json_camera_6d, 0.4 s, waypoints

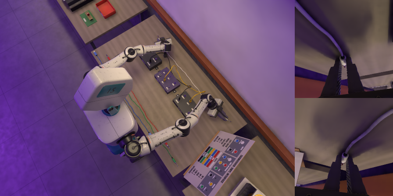R 565 147 1433, 68 55 48, 51 -83 23, 12. L 102 -494 1671, -16 -47 87, -96 28 -3, 12. Base. Camera 1459, -6 -31 -95
{"right": {"position": [0.565, 0.147, 1.433], "rotation": [-0.527, -0.092, 0.845, 0.511, -0.828, 0.229], "gripper": 0.012}, "left": {"position": [0.102, -0.494, 1.671], "rotation": [0.231, 0.838, 0.495, -0.960, 0.279, -0.025], "gripper": 0.012}, "base": [0.000, 0.000, 0.000]}

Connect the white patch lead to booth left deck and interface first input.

{"right": {"position": [0.509, 0.079, 1.345], "rotation": [-0.416, -0.511, 0.752, 0.708, -0.701, -0.085], "gripper": 0.000}, "left": {"position": [0.089, -0.503, 1.561], "rotation": [0.466, 0.856, 0.222, -0.882, 0.468, 0.049], "gripper": 0.000}, "base": [0.000, 0.000, 0.000]}
